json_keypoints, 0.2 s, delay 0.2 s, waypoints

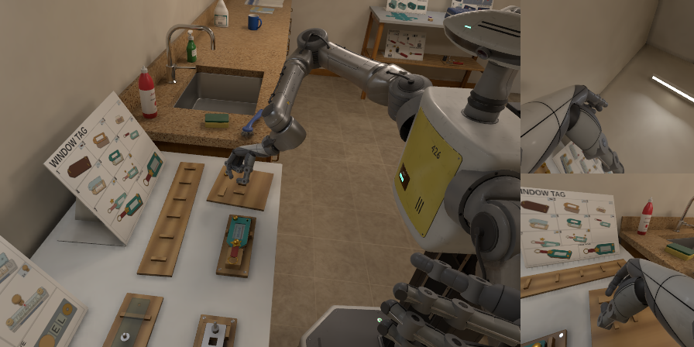R 552 -242 80, 32 39 -86, 77 -64 0, 5, tips 17 35 123, 19 66 124, 7 47 80, -11 44 71. L 340 426 492, 80 -60 4, -55 -75 -37, 104, tips 9 10 133, 25 -112 135, 7 -113 135, -11 -113 131. Base. Camera 508 642 765, -3 -80 -59, -100 -1 6
{"right": {"points": [513.3, -288.8, 183.9, 542.5, -234.2, 80.4, 561.6, -250.0, 80.4], "thumb": [17.1, 35.4, 122.6], "index": [18.6, 66.4, 123.6], "middle": [6.9, 46.6, 79.6], "ring": [-10.8, 43.7, 71.1]}, "left": {"points": [244.5, 498.3, 487.8, 306.6, 379.8, 469.2, 374.3, 472.7, 514.9], "thumb": [8.8, 9.9, 133.1], "index": [24.9, -112.5, 134.8], "middle": [6.5, -112.6, 135.3], "ring": [-11.4, -113.2, 131.3]}, "base": [0.0, 0.0, 0.000]}

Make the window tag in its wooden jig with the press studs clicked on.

{"right": {"points": [520.9, -331.9, 188.8, 557.6, -302.4, 77.6, 567.7, -325.4, 77.8], "thumb": [16.8, 35.3, 122.6], "index": [18.3, 65.8, 123.7], "middle": [6.9, 46.8, 79.5], "ring": [-10.8, 43.7, 71.5]}, "left": {"points": [244.7, 498.7, 487.4, 306.9, 380.4, 468.9, 374.5, 473.4, 514.5]}, "base": [-0.1, -0.1, 0.000]}
